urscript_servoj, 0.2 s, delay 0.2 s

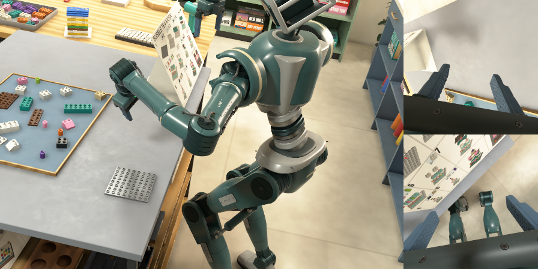R joints 116 26 -91 98 -66 97 -106, 411 -67 250, 0 0 -100, 0 -100 0, 110. L joints 97 118 -86 120 -60 86 11, 262 423 152, 20 -48 -85, -7 86 -50, 67. Torso joints 316. Base. Camera -687 1328 979, 49 -66 -57, -74 -66 13
servoj([2.0170, 0.4538, -1.5882, 1.7162, -1.1465, 1.6859, -1.8581]) # right
rq_move(0) # right
servoj([1.6912, 2.0563, -1.5087, 2.0881, -1.0402, 1.5022, 0.1875]) # left
rq_move(99) # left
set_torso([0.316])
set_base([0.000, 0.000, 0.0000])

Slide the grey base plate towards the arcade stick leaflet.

servoj([1.5291, 2.1426, -1.5194, 2.0135, -1.2490, 1.6689, 0.2779]) # left
rq_move(92) # left
